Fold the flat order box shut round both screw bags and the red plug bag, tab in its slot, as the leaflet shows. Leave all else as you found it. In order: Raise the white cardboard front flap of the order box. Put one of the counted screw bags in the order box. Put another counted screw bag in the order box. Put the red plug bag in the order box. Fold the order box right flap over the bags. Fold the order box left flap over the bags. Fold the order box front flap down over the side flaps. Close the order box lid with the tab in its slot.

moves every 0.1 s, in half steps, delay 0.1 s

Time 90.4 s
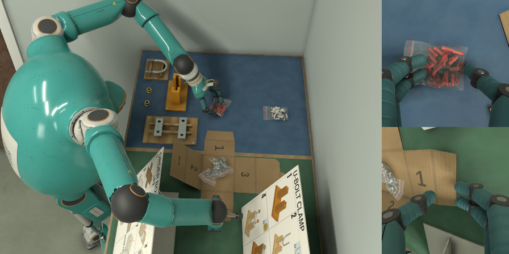C551 R517877460503588547495547412025t500478645i512520647m488521647e461778411 L522883583552585489467508406049t500533646i512467647m488467647e441802635

Lt500494500i500506500m500506500
Lt500494500i500506500m500506500
Lt500494499i500506499m500506499
Lt500493499i500506499m500507499
Lt500494499i500505500m500507499
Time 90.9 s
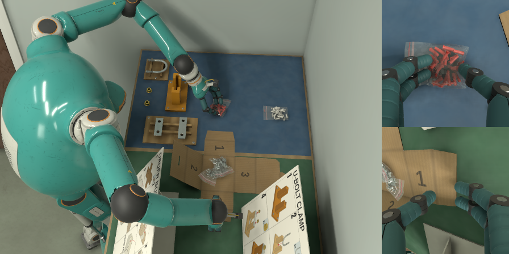C551 R517877460503588547495547412025t500478645i512520647m488521647e461778411 L522883583552585489467508406035t500526646i512475647m488473647e441802635

Lt500495500i500504501
Lt500495500i500504501m500506500
Lt500495500i500505500
Lt500494500i500506500m500506500
Lt500494499i500506499m500507499
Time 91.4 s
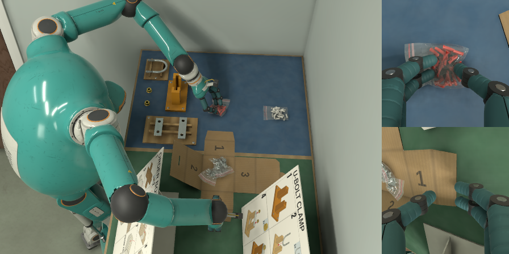C551 R516877460503588547495547412025t500478645i512520647m488521647e461778411 L522883583552585489467508406023t500520646i512481647m488478647e441802635

Lt500494499i500506499m500507499
Lt500494500i500506500m500507499
Lt500494500m500507499
Lt500494499i500505500m500507499
Lt500493499i500506500m500507499
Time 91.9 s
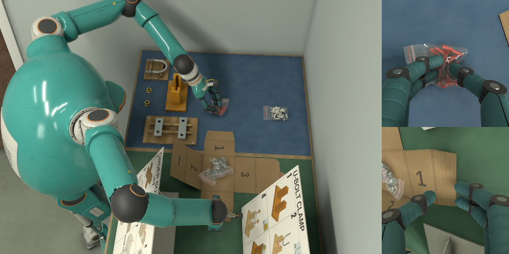C551 R516877460503588547495547412025t500478645i512520647m488521647e461778411 L522883583552585489467508406010t500513646i512490647m488483647e441802635

Lt500494499i500506499m500507499
Lt500494500i500506500m500507499
Lt500494500i500506500m500508499
Lt500493499m500508499
Lt500494497i500504498m500506497
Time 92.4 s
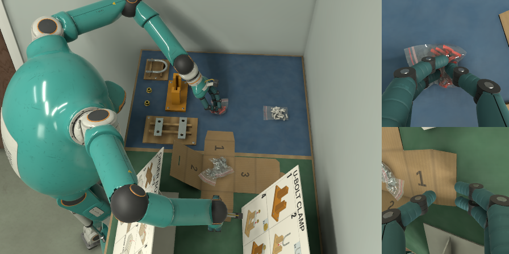C551 R516877460503588547495547412025t500478645i512520647m488521647e461778411 L522883583552585489467508406000t500507647i512497647m488487648e441802635

Lt500488494i500508496m500511495
Lt500484492i500512494m500516494
Lt500483492i500512494m500516494
Lt500485492
hold
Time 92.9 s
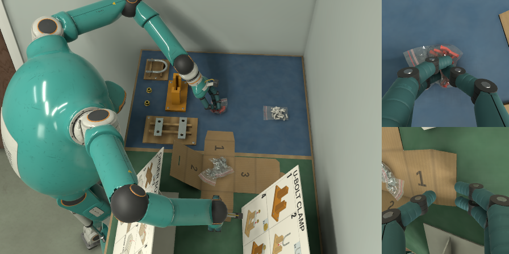C551 R517877460503588547495547412025t500478645i512520647m488521647e461778411 L522883583552585489467508406000t500503645i512501646m488489648e441802635

hold
hold
hold
hold
hold
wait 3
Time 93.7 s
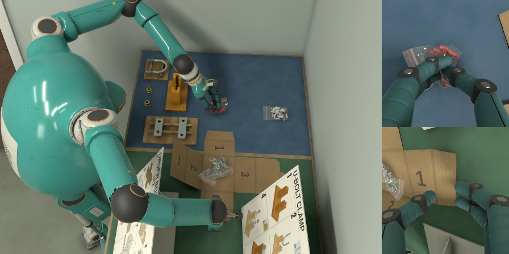C551 R516877460503588547495547412025t500478645i512520647m488521647e461778411 L522883583552585489467508406000t500503645i512501646m488489648e441802635

hold
hold
hold
hold
hold
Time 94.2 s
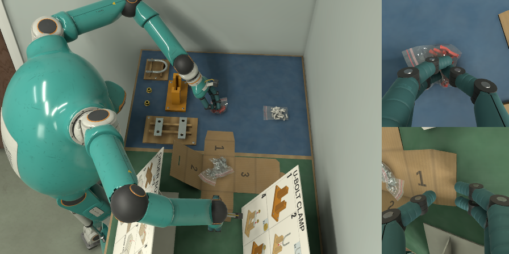C551 R516877460503588547495547412025t500478645i512520647m488521647e461778411 L522883583552585489467508406000t500503645i512501646m488489648e441802635

hold
hold
L502494500
L502484500
L501470496
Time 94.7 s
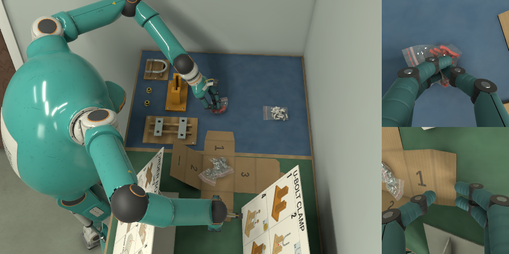C551 R516877460503588547495547412025t500478645i512520647m488521647e461778411 L522882583552585489467508406000t500503645i512501646m488489648e441802635

L500458490
L498452474500504502500
L499452454500506502500e513464478
L498464434500508502500e521472464
L497478417500508502500
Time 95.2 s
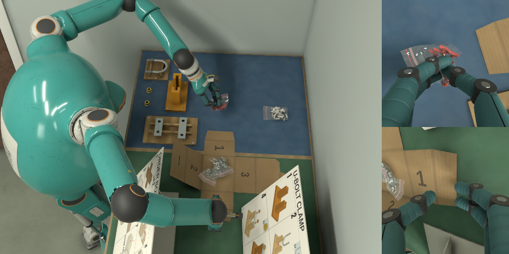C551 R517877460503588547495547412025t500478645i512520647m488521647e461778411 L522870575551585488464508407000t500503645i512501646m488489648e443795633

L495490404500508502500
L496494397500510500500
L496498395500510500500
L495500393500510502500
L495500393500510500500
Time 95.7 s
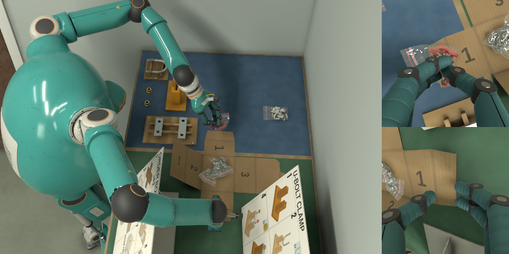C551 R517877460503588547495547412025t500478645i512520647m488521647e461778411 L520868547549586483456508411000t500503645i512501646m488489648e451794617

L495500393500510500500
L496500395500510500500
L495500393500510502500
L497504401500508502500
L497512415500506500500
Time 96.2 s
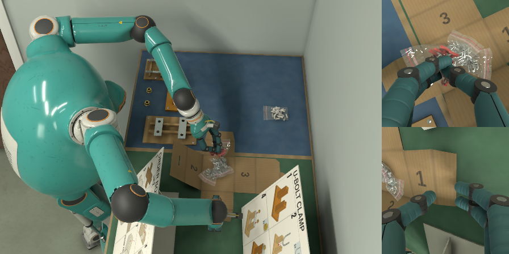C551 R517877460503588547495547412025t500478645i512520647m488521647e461778411 L519868518546587479448507415000t500503645i512501646m488489648e456797594

L498520434500504498500
L496528450
L497528468
L499522480
L500512490
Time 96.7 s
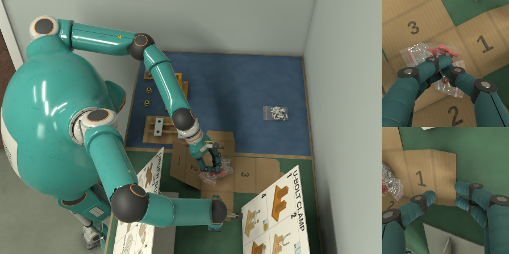C551 R516877460503588547495547412025t500478645i512520647m488521647e461778411 L519874504545586479446508416000t500503645i512501646m488490647e456802578

hold
hold
hold
hold
hold
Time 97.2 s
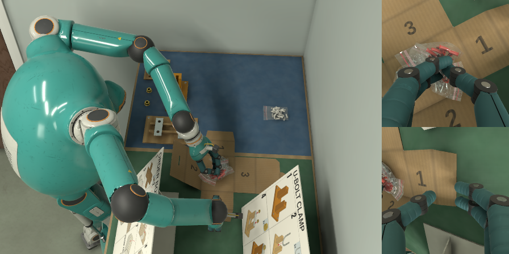C551 R517877460503588547495547412025t500478645i512520647m488521647e461778411 L519875502546586478446508416000t500503645i512501646m488490647e456803576

hold
hold
hold
hold
Li500509495m500514494
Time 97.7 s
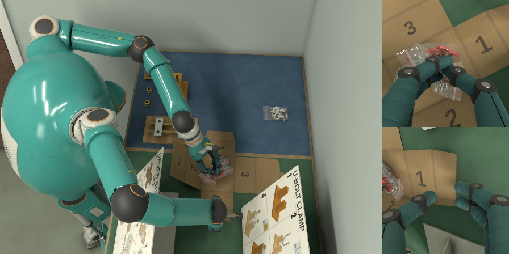C551 R517877460503588547495547412025t500478645i512520647m488521647e461778411 L519875502546586478446508416000t500503645i512501646m488490647e456803576

Lt500494496i500501498m500507497
Lt500508499i500487500m500496499
Lt500516500i500484501m500489500
Lt500519501i500483501m500489500
Li500485501m500490500
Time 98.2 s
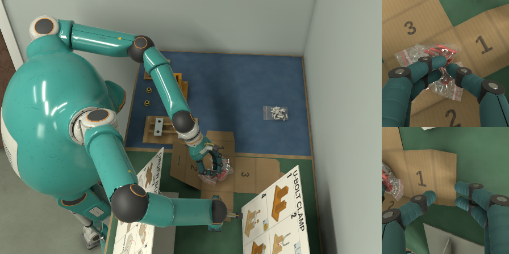C551 R517877460503588547495547412025t500478645i512520647m488521647e461778411 L519875502546586478446508416010t500514645i512490646m488485646e456803576

Lt500505500i500491501m500495500
Li500496501m500499500
Lt500499500m500501500
L500496500
L500488500
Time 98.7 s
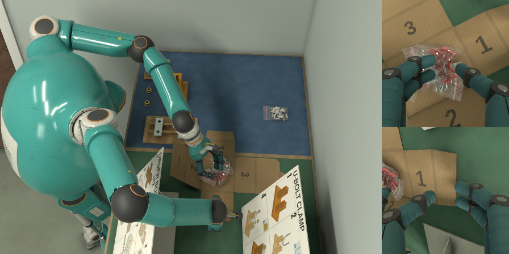C551 R517877460503588547495547412025t500478645i512520647m488521647e461778411 L519875502546586478446508416026t500522646i512480647m488479646e456803576

L496476501
L495466505500500502500
L496458513499498504500
L497460523495496509500
L503472542492492515500
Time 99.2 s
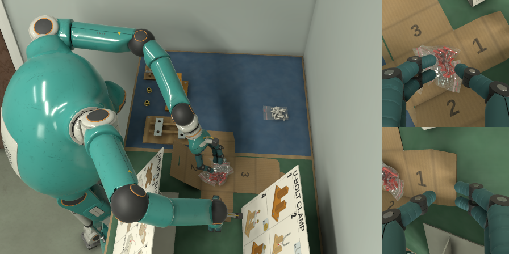C551 R516877460503588547495547412025t500478645i512520647m488521647e461778411 L518867504544587478446506416025t500522646i512480647m488479646e456799579

L505486558489488522500
L509496567486486526500
L509502573484484529500
L512504575484484529500
L512504577484484529500
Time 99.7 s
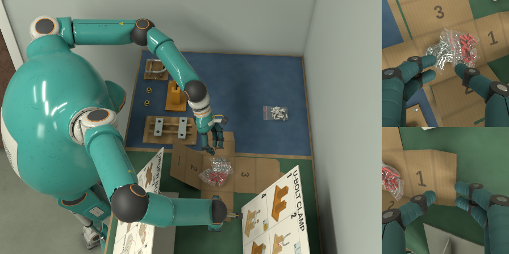C551 R517877460503588547495547412025t500478645i512520647m488521647e461778411 L519864521527592471459484410025t500522646i512480647m488479646e456800594

L510504577484484529500
L510504575486484528500
L512506575486484528500
L511506573484484527500
L509512569486484525500
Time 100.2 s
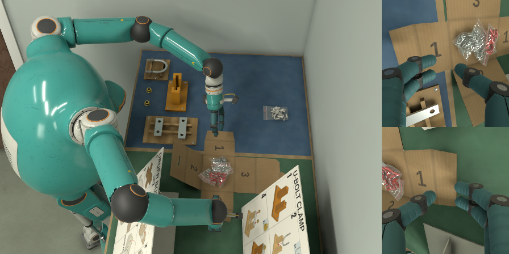C551 R517877460503588547495547412025t500478645i512520647m488521647e461778411 L521866542507591460480462410025t500522646i512480647m488479646e454806604

L508520564489486522500
L505532548494492515500
L505542532497496509500
L503536518
L502526510500500500500
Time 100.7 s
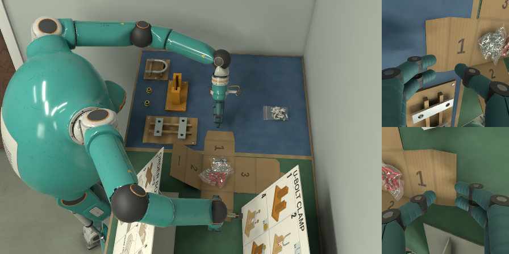C551 R517877460503588547495547412025t500478645i512520647m488521647e461778411 L523874556497588453495453412025t500522646i512480647m488479646e453812605

L501512504
hold
hold
L500500502
hold
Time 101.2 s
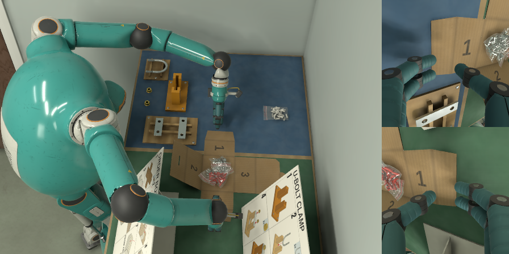C551 R517877460503588547495547412025t500478645i512520647m488521647e461778411 L523876557497588453495453412025t500522646i512480647m488479646e453814604

hold
hold
R500510502502500500500 L504506499498500500500
R501518504504500499500 L508510501
R503524504504500499500 L512518500496500501500
R503526504504500499500 L512520500496500501500
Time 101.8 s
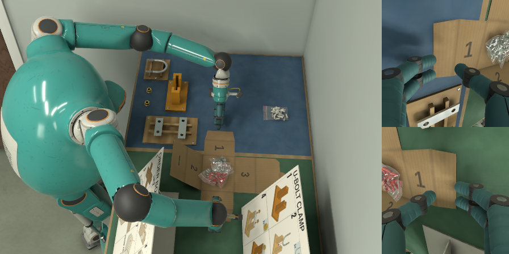C551 R517880461503587548495548413025t500478645i512520647m488521647e463778412 L524877557497588452495452412025t500522646i512480647m488479646e453814602

R500520502e522496511 L508520499
R500512500 L506516499498500498500
L502512500
L500508502
hold
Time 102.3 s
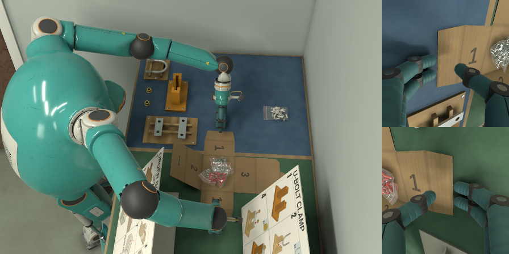C551 R517883461503587550495550413025t500478645i512520647m488520646e467778414 L525882557497586450495450414025t500522646i512480647m488479646e454816594

hold
hold
Ri500501500 L500502500
L502504500
L500506500e501502494
Ri500501500 Le500502502
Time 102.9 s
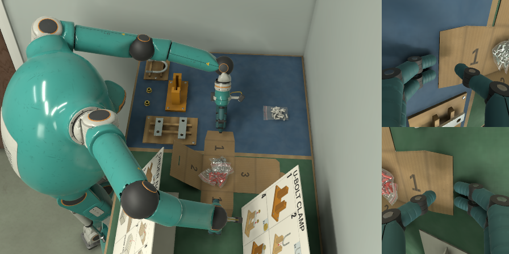C551 R517883461503587549495550413025t500478645i512520646m488520646e467778414 L525883557497586450495450414025t500522646i512480647m488479646e454817592

Rm500502501 L500502502e500500502
Ri500502500 Le502500500
Li500499500
hold
Ri500501501 Lm500500501
L500500498
R500500502m500503501
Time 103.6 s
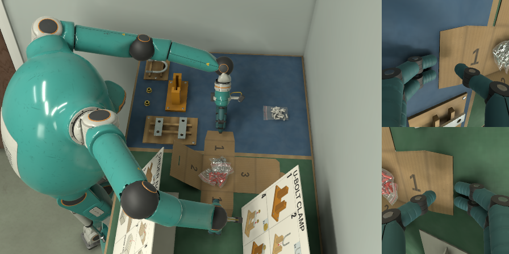C551 R517883461503587549495550413025t500478645i512521646m488520646e467778414 L525883557497587450495450414025t500522646i512480647m488480646e454817593

R501500506 L501502494
R499500508 L501502492m500499500
R500502510 L498500488
R500502512 L498500488
R500500514i500499500 L500500490
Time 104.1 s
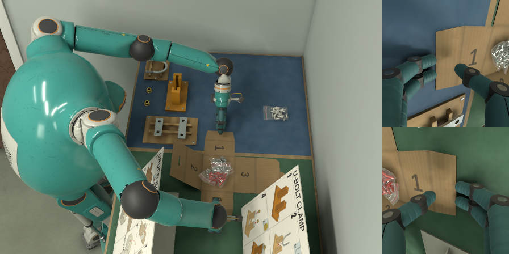C551 R517883462503587549495549413026t500478645i512521647m488521647e467778414 L525883555497587450495450414025t500522646i512480647m488480647e454817593

R502500512 L500500488m500499500
R502502512 L500502488
R502502512m500499500 L500502488
Ri500497499 Li500502500
Ri500496499m500497500
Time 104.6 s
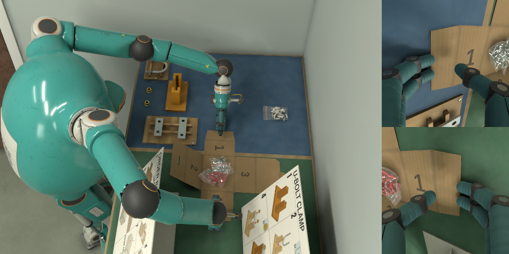C551 R517883464503587549495549413028t500478645i512523647m488523647e468778414 L525883554498587451495451413027t500522646i512478647m488477647e454816591

Ri500495499 Li500504499m500503500
Rm500496500 Lm500504500
Ri500494499 Li500505499
Rm500495499 Lm500505500
Ri500493498 Li500505499
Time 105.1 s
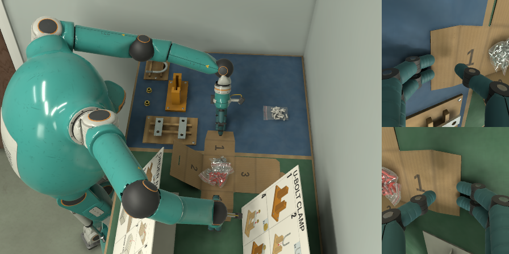C551 R517883464503588548495548413028t500478645i512523647m488523647e468778414 L525883554497587451495451413027t500522646i512478647m488477647e454816591

R502502510504500499500m500495499 Li500505499
R502500510i500493498m500494499 L498500490i500505499m500505499
R502496512i500492498 L498498490496500501500i500506499
R502492512506500499500 L500494490m500506499
R502490510m500493499 L500492490m500507499
R501492508i500491498 L498492488494502499500i500508498
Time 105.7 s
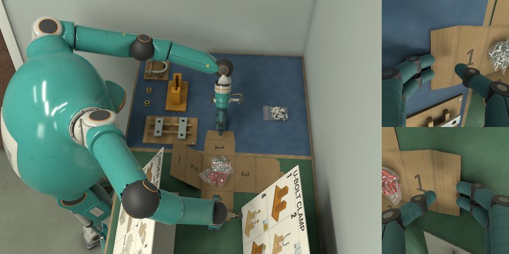C551 R517883464503587549495549413028t500478645i512523647m488523647e467778414 L526882554497587451496451413028t500522646i512477647m488477647e454816592

Rm500492499 Lm500508498
Ri500490498m500492499 L498498488496500501500m500509498
Li500509497
Rm500491498 Li500510497m500510497
Ri500490497
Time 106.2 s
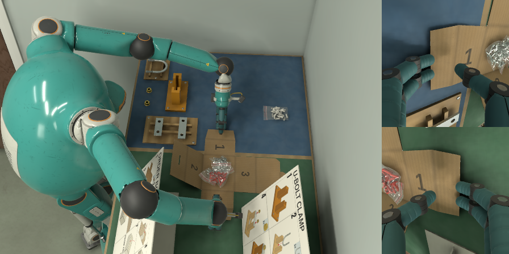C551 R517882464503587550495550414027t500478645i512522647m488522647e467778413 L526881554498587450495450414028t500522646i512477647m488477648e454816593

R500498510i500490497m500491498 Li500510497m500510497
Lm500510497
Li500510497m500510497
R502498510i500489496 Lm500510497
R502496510504500499500m500490497 L496498486m500510497
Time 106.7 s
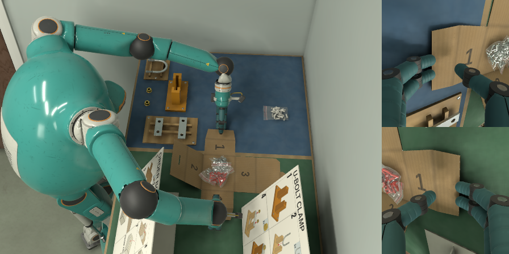C551 R517882464503587550495550413026t500478645i512522647m488522647e467778413 L526881555498587450495450414026t500522646i512479647m488478647e454816593

R502494510506500499500 L496496486494502501500m500510498
R502492510508498499500 L498494486490502502500m500510498
R501490508510498500500 L498490486488500500500m500510498
R501490508512500500500 L498490486488500500500
R500490512512500498500 L498490486488502502500
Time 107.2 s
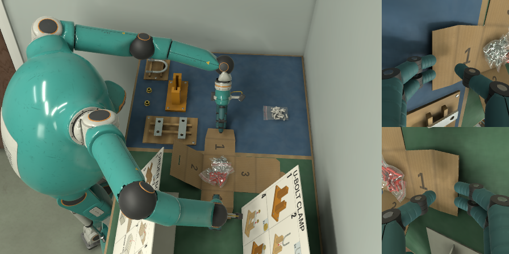C551 R517880464503585552495552415025t500478645i512520646m488520647e466778413 L526880555497585448495448415026t500522646i512480646m488479647e454816595

R500490512510500498500e500496502 L497490482488502502500
R500492514510500500500i500494499m500495499 L497492480490500500500
R500492516510500500500i500498500m500497500 L497494482490500500500i500498501m500507498
R501488520510500498500i500506502m500497500 L499490478490500502500i500493502m500506499
R500488524506500499500i500508502m500498500 L498490474i500493502m500503500
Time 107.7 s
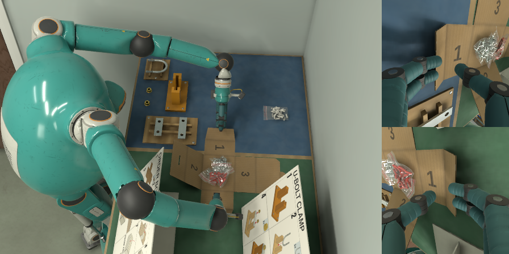C551 R517877465504581559495559420019t500478645i512512644m488517645e465777413 L525876554497581441495441420019t500522646i512487644m488484645e454816597

R500488526500500500500i500507502m500500501 L498490472500500500500i500492502m500501501
R500490528492500501500i500507502m500501502 L498492472508500499500i500492503m500499502
R500492528488500502500i500508502m500502502 L498494472514500500500i500491503m500495502
R500494528486500502500i500509503m500503503 L498496472516502500500i500491504m500494502
R504492526484500500500i500502501m500503501 L498492474516500500500i500498501m500495501
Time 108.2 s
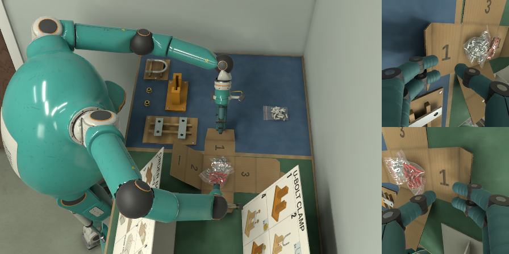C551 R517874470503582557495557418022t500478645i512518646m488516645e465776413 L525873548497582443495443418021t500522646i512482646m488486646e455814596

R503494522484500500500i500499500m500503500 L499494480514500498500i500502499
R502496516488502500500 L500498486512500498500m500498500
R501498508 L499498492i500502499
R500496500498500500500 L498496500
R500494490500498500500 L498496510
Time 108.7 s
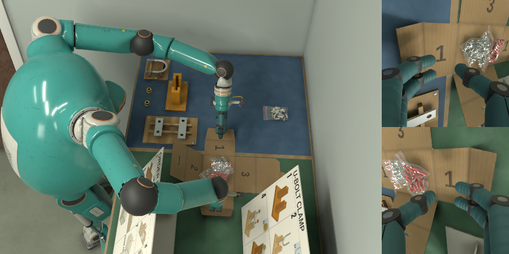C551 R518873475503589546494546411025t500478645i512521647m488520647e467775414 L525872543498589454495454411025t500522646i512479647m488480647e456811593

R505492481504500499500 L497494521498500500500
R510498470508500499500 L494496529494500501500
R512508462510500500500 L489504536488500502500
R520516460512500500500 L484514539484500502500
R527522465514500500500 L479522536484500500500
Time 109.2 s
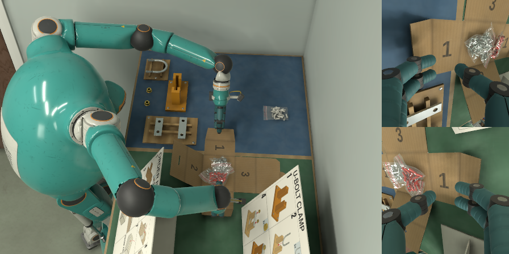C551 R519872469503587550495550413025t500478645i512521647m488520647e465775413 L523872549497587450495450413025t500522646i512479647m488480647e454812601

R526522474512500498500 L480522527488500500500
R521516480510500498500 L483516519490500502500
R512510488 L487510510
R505506493
R500502498500500500500
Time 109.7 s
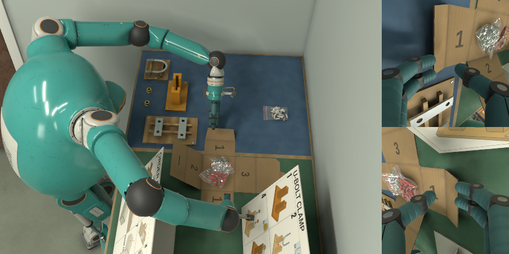C551 R525876463504581558495559419025t500478645i512521647m488520647e470778415 L518876555497581442495441419025t500522646i512479647m488480647e450818613

hold
R500500500
R498502500 L502502502
R490502500 L509502503
R482502499498500500500 L514502502
